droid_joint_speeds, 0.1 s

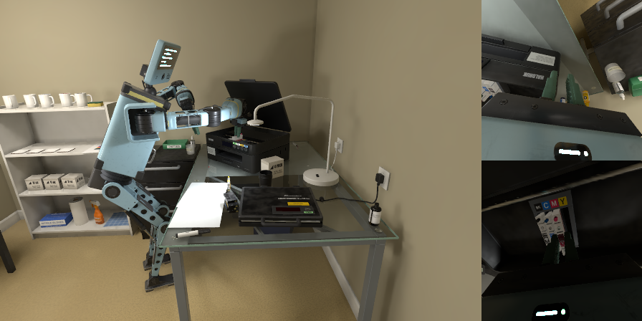R joints 116 4 -81 49 90 -93 23, 627 -30 193, -6 12 -99, 38 -92 -14, 12. L joints 140 31 -107 134 86 -83 123, 393 128 204, 28 12 -95, -38 93 1, 19. Torso joints 396. Base. Camera 19 -1606 621, 35 87 -34, 92 -38 -3

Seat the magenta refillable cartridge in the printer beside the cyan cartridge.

[0.05, -0.05, -0.20, 0.26, -0.27, -0.03, 0.29, 1.00, 0.00, 0.00, 0.00, 0.00, 0.00, 0.00, 0.00, 0.83, 0.000, 0.000, 0.000, 0.00]
